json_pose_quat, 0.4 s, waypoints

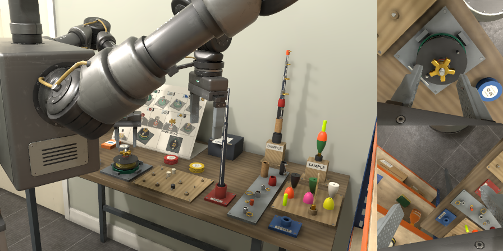R 356 -269 314, -1 0 -100, 26 97 0, 110. L 405 209 101, 0 -1 -100, -85 53 -1, 50. Camera -159 -835 561, 60 73 -31, 78 -62 4
{"right": {"position": [0.356, -0.269, 0.314], "rotation": [0.003, -0.131, -0.991, 0.002], "gripper": 0.110}, "left": {"position": [0.405, 0.209, 0.101], "rotation": [0.000, 0.483, -0.876, 0.003], "gripper": 0.050}}

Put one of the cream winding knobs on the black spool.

{"right": {"position": [0.355, -0.270, 0.313], "rotation": [0.002, -0.132, -0.991, 0.002]}, "left": {"position": [0.459, 0.150, 0.088], "rotation": [0.001, 0.432, -0.902, 0.003], "gripper": 0.029}}
